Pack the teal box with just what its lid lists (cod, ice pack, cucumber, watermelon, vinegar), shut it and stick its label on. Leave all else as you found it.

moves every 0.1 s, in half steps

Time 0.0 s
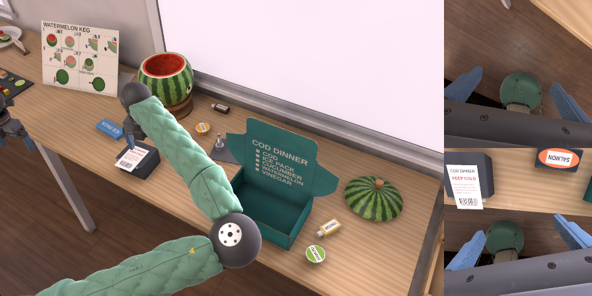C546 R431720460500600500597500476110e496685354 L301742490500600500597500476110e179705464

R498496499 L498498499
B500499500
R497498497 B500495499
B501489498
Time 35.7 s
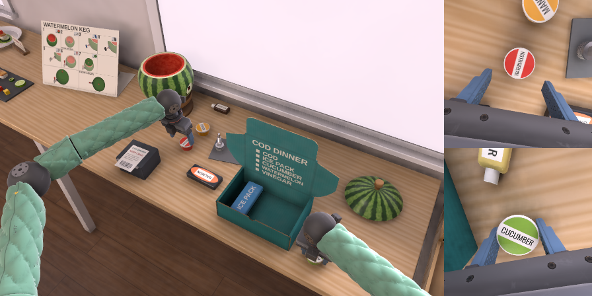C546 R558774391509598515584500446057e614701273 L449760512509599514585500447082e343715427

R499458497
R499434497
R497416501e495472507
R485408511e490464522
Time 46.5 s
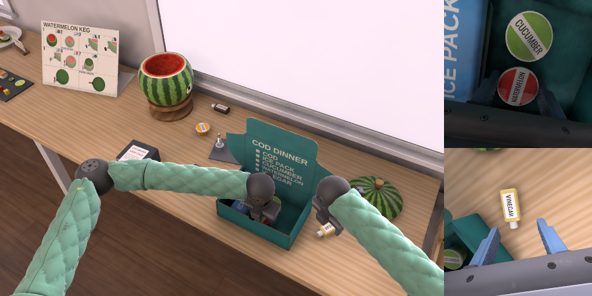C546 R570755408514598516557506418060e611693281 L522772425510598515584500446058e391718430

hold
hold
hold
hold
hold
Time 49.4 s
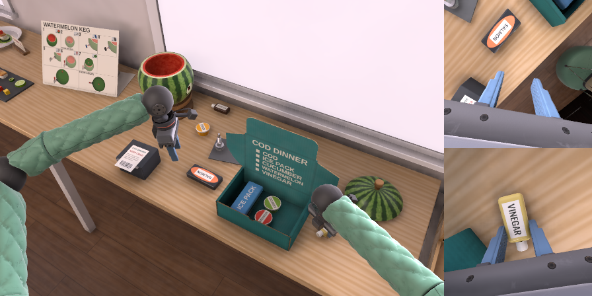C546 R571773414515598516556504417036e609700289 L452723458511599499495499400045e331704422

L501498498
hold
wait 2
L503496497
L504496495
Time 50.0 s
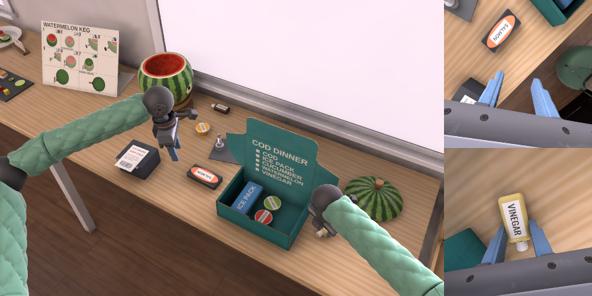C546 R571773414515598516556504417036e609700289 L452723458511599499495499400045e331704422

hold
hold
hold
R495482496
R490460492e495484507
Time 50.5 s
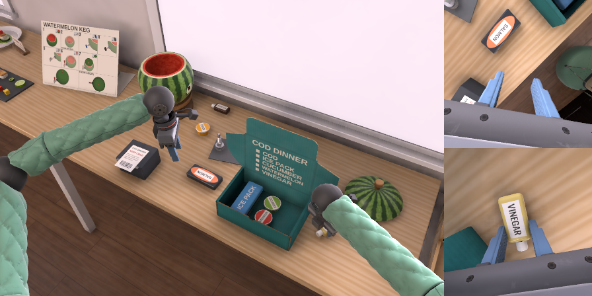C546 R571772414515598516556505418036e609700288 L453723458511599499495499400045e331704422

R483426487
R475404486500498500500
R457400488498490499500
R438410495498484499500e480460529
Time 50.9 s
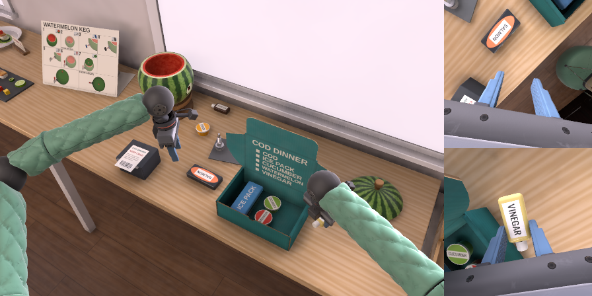C546 R563752412514598516560504420036e608692287 L453723457511599499495500400045e331704422

R417428504497476497500
R403446512497468497500
R400460515497464497500
R405464513497466497500e466482560
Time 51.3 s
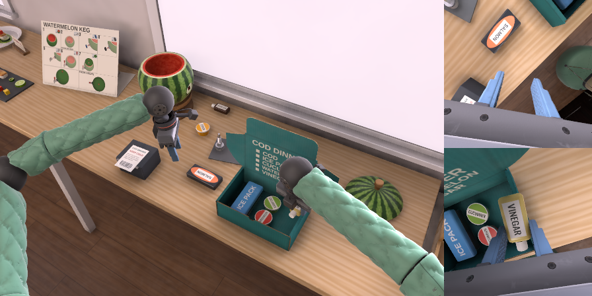C546 R543742415513598517577501436036e603685296 L453723458511599499495499400045e331703422

R425472510498474499500e470484551 L501496496
R447480505498482499500
R474492501500490500500
hold
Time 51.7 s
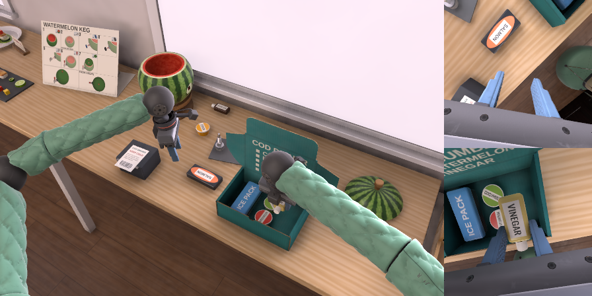C546 R533739416512598517584499446036e599681302 L453723458511599499495499400045e331703422

hold
hold
R508512507
R519530518
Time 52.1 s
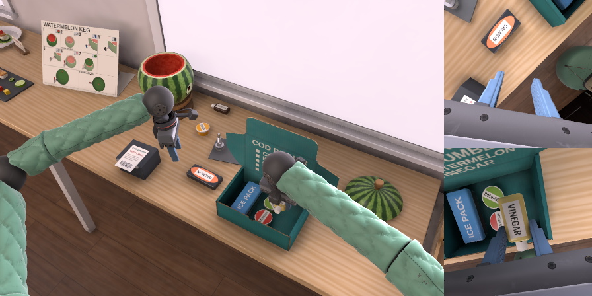C546 R534741418511598518584500446036e599682303 L453723457511599499495499400045e331703422

R528554528
R531572531500498500500e496546526
R520582521e498546523
R508582507e499546519
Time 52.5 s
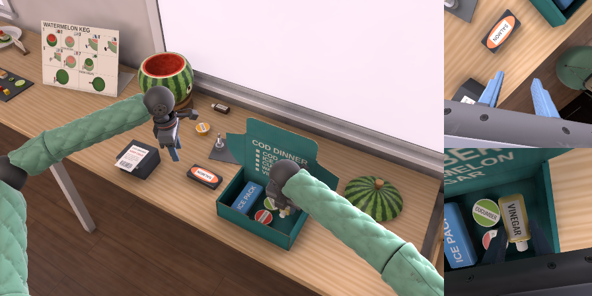C546 R539755423511598517585500447036e599690306 L453723458511599499495499400045e331703422

R501574498e497542520
R500562496
R500550496
R500538496500500500511
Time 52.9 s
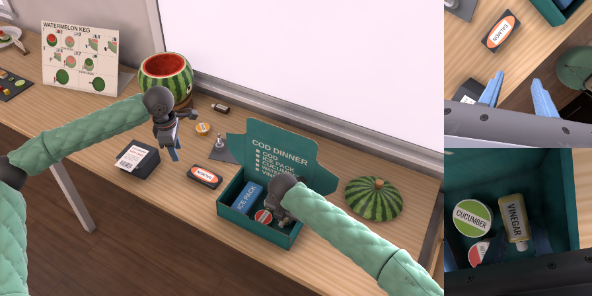C546 R539771423511598517585500447036e599697307 L453723458511599499495499400045e331703422

R501522498
R501506498
hold
hold
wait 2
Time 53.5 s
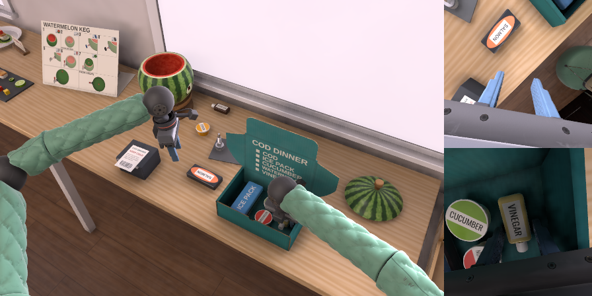C546 R539773423511598517585499447047e600699308 L453723458511599499495499400045e331703422

hold
R501496496
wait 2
R499496497
hold
R501492498 L503496497500500500491
R501476498 L516492502501506498500
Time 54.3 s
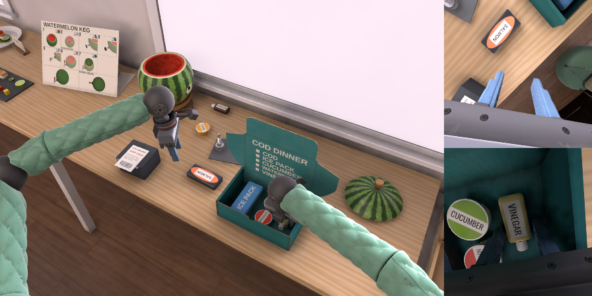C546 R539772423511598517585499447047e600698308 L453723458511599499495499400042e331703422

R501454496e493484506 L532486510501512498500
R500426496e492470503 L555480519501518498500
R498406493e494464498 L572474524499522497500
R501394492500492500500e496464494 L586470527499526497500
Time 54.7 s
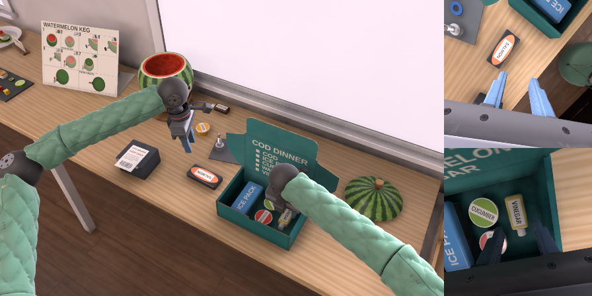C546 R539756423511598518585500447047e599691306 L466719463512599496480499402036e342702426

R502396490500484500489e497468492 L589468530500530496500
R506414490500474500500e499478491 L593468531500530496500
R510434491500466500500e504492489 L590468533500530496500
R512454490497462501500e505502491 L585470529501528496500
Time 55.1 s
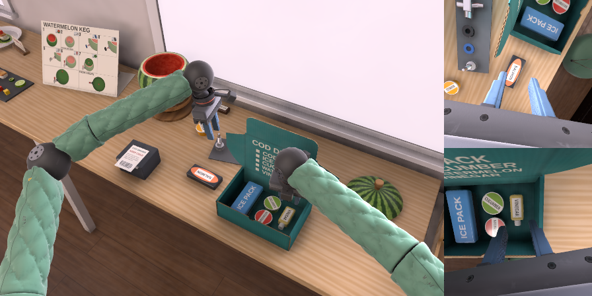C546 R540739421507598519594499467036e600685301 L485713470514599492459498409036e363698429

R510460491497462501500e505504493 L578472526501526496500
R510464491500462500500e504506495 L561476519501520496500
R512464492500462500500e503506497 L542482514501514496500
R514464492500462500500 L518490505
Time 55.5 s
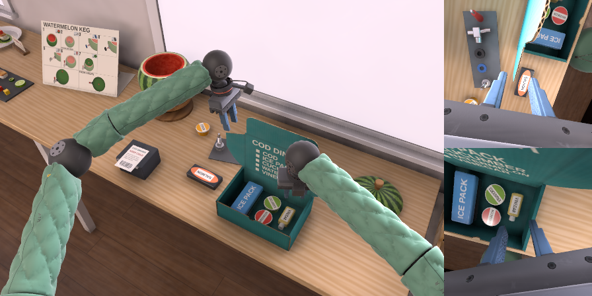C546 R543732420501598520600500495036e602684298 L498709474515598490447499416036e379695429

R516462493500462500500 L504494500
R521460495498462499500
R529454496498462499500 L498498499
R542446501498464499500
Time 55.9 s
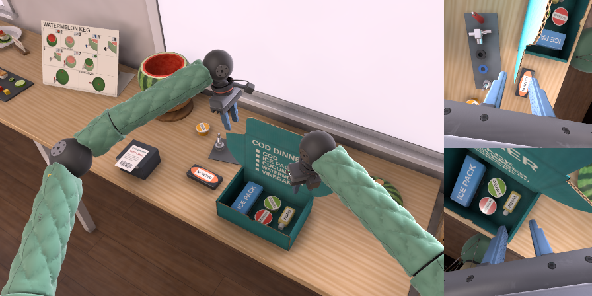C546 R549723419496598518597500524036e603684295 L498709475515598490447500415036e380695429

R554438506500464500500e496494505
R556444511500462500500
R551458513500460500500
R541472516498460499500
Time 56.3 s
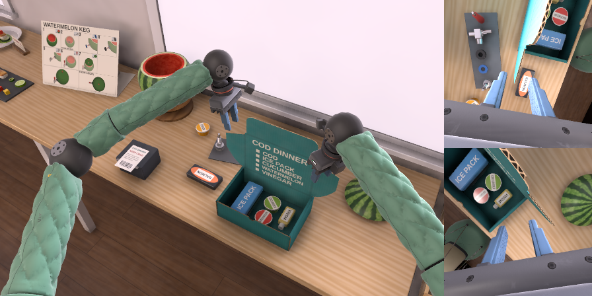C546 R561713422490598516586500551036e603683294 L498709474515598490447500415036e380695429

R535480515498462499500
R530482516501462498500
R529484513501464498500e487504529
R527486513498462499500
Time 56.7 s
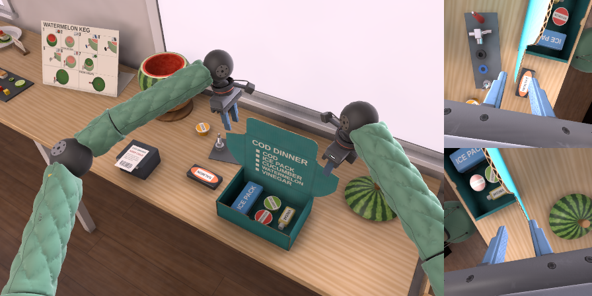C546 R568710425487598512568500573036e602684297 L498709475515598490447500415036e380695429

R521488512500466500500
R515492510500474500500
R512494507500480500500
R505496504
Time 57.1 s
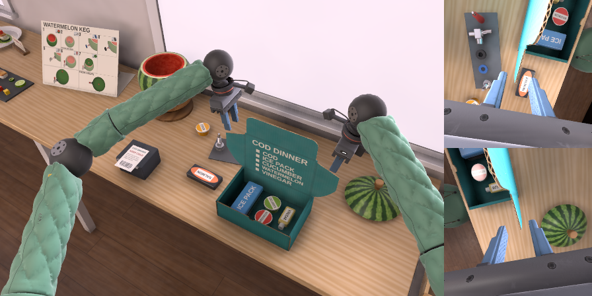C546 R572709428484598509553501585036e600684301 L498709475515598490447500415036e380695429

R500496500501498498500
hold
R497496497
R499498497
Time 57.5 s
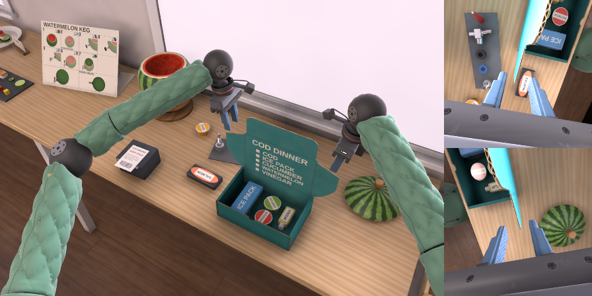C546 R572709428485598509553500585036e600684301 L498709474515598490447500415036e380695429

hold
R498498499 L498498499
L496498499
R496498499
L496496499
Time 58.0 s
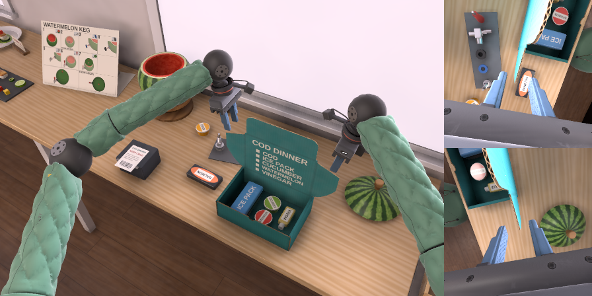C546 R572709428485598509553500585036e600684301 L498709475515598490447500415036e380695429

hold
hold
R493512502500500500497 L502514494500500500496
R488532504 L505532491500500500488
R484554507500500500490e496530522 L507554492
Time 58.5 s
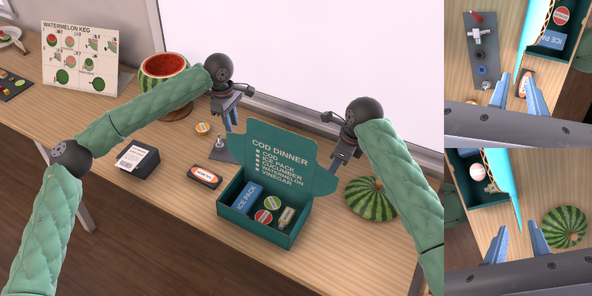C546 R570713428485599509553500585033e601686301 L498713474515598490447500415024e379697430

R484562507500500500487e497530520 L507562492499500502496
R489558502e497532518 L505558493
R494542498e498528516 L501540496
R497518497 L497520497
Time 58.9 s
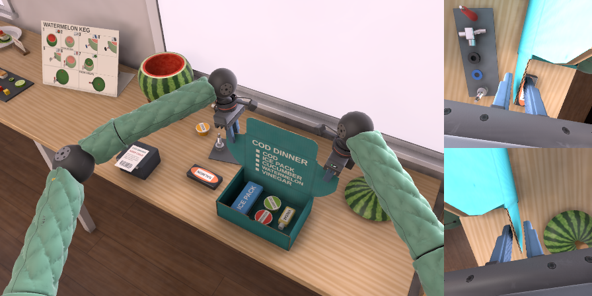C546 R569725430485599508553501585020e602691301 L500725473514599490447499415020e379703430

R497502497
hold
R498498499500500500480 L498496499501500498480
hold
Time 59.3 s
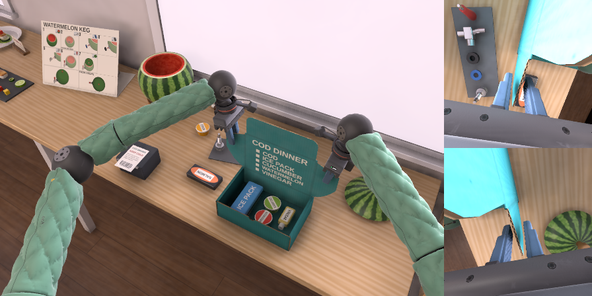C546 R568726430485599509553501585011e602691301 L500726473514598490447500415020e378704431

hold
R499496497 L499498497
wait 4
R499494497
hold
hold
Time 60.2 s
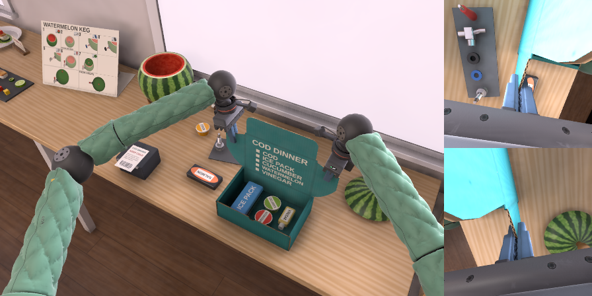C546 R568726430485599509553500585002e602692301 L500726473515598490447500415002e378704431

R498494495500508500500 L498498495500494500500
R495494492500516500500 L497498492500484500500
R493494491500524500500 L495498490500474500500
R491494490500532500500 L494498487500468500500
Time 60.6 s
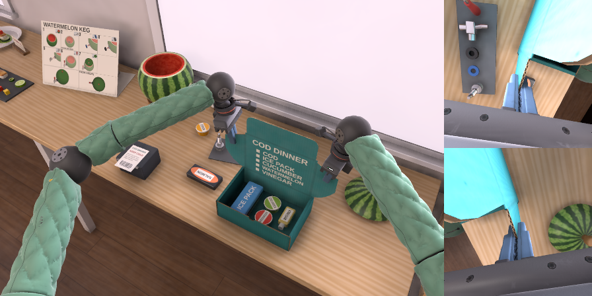C546 R568726428487599511565500576002e603691300 L499726472516598493459500409002e376704431

R489494489500538500500 L493498484500464500500
R487494489500540500500e497494503 L493498484500462500500
R487496489500538500500e496492505 L495496485500462500500e503498499
R486496491500540500500e495496507 L498496484500460500500e502496501
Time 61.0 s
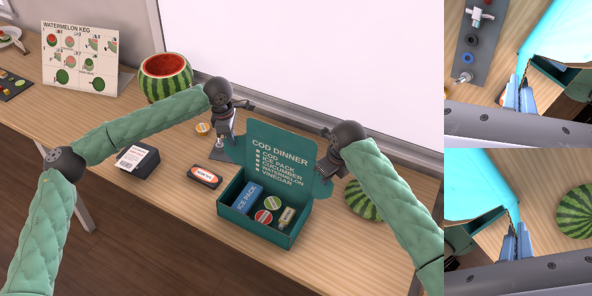C546 R566726426490599514582500558002e603689297 L498726469518598497483500402002e372704430

R486496491500540500500e495496507 L498496484500460500500
R486496491500538500500 L498498484500460500500
R484496492500538500500 L498498482500460500500
R483494494500538500500 L498498484500462500500
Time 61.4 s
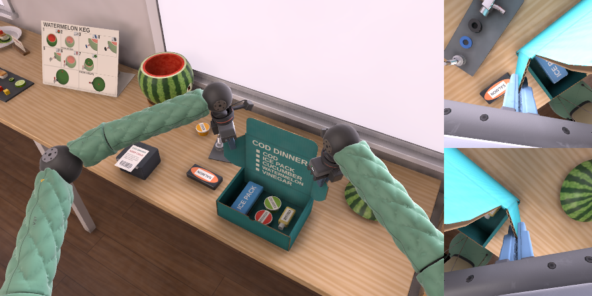C546 R563726425496598517596499528002e604687295 L498726466518598503516500401002e370703430

R483496494503540499500 L499498485503462499500
R483496494503540499500 L500498483503462499500e506498500
R483496494503538499500 L500498483503460499500e513492501
R483496494503538499500 L500498483501460498500
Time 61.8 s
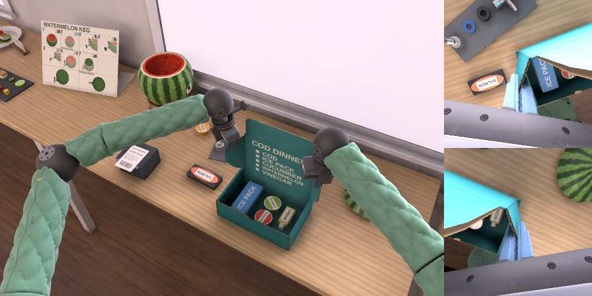C546 R559726424502598519600498500002e603685295 L499726463518598510543501410002e368701430

R482498495504538500500e491492514 L502498484503462499500
R482498495504540500500 L502498484503462497500
R482498495507538498500 L502500484504462495500
R484498496507538498500 L502500484504462495500
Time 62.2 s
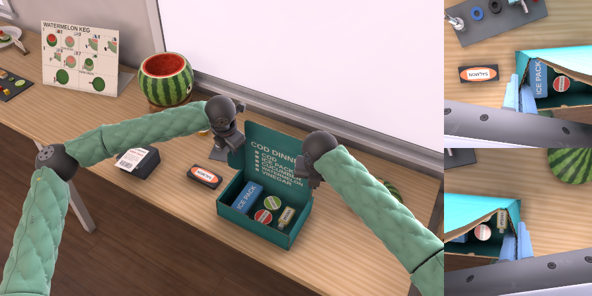C546 R556727423509597522596498471002e602682295 L500727459517597517567502426002e368700430

R484498496507538498500 L504500484502460494500
R484498498507538498500 L504500484503462493500
R484500498509538499500e488494519 L504500484505462493500e513500501
R482500495511536498500 L502502484505464491500e506500500
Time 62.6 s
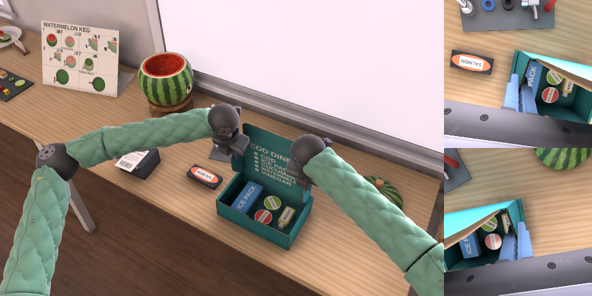C546 R553727423516596524584500445002e601680296 L501727456516596525585500447002e369700430

R482506485520522493500 L493508478516476487500
R480514473527510485500 L483516472526490482500
R480518469531502480500 L479520471531498480500
R484522470533502481500 L480524473532498478500
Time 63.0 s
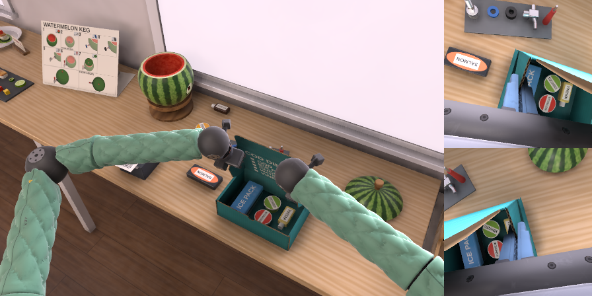C546 R549731419529586543580503440002e603679291 L498731451527586544588497453002e360702429

R485526473533502481500 L481528476531498480500
R488530476531500480500e511522489 L483530478531498480500
R488532476531500480500e508524495 L484532479531498480500
R488532476533502481500e509532499 L484532479534498479500
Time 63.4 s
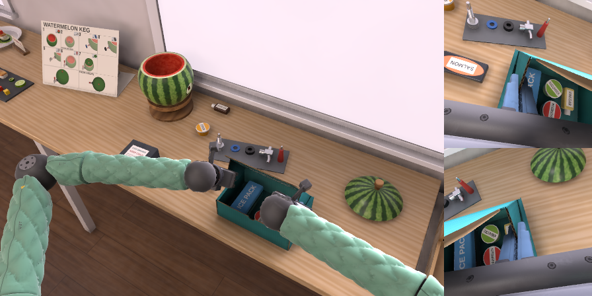C546 R546738414541567562581504441002e606683287 L495738446539567563588494452002e351709428

R489534479533502481500e509540505 L486534482531500480500
R492536482533500481500e507546509 L487534484531500480500
R493536484533500481500e505552515 L488536487531498480500
R494532487528500483500e505548515 L491532490529498481500
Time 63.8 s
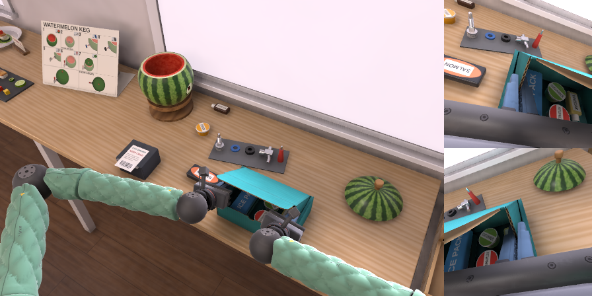C546 R544745411549544575582506443002e608690288 L493746443547544577587493451002e345718427

R498510493508500497500e502520507 L495510496508500495500
R504484501488500510500e500486496 L500482504486500509500
R507468505474502518500 L503468508473498515500
R510466508473502520500e496488500 L505464510472498517500e524460505
